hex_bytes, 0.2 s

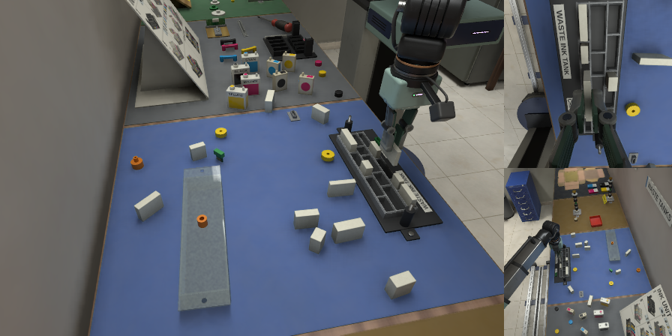R 245 391 507, 0 100 0, -98 0 -19, 7. Base. Camera 480, -2 66 75, 100 2 0

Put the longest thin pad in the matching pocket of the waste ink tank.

7FF7F98067FC801809F1A800800800
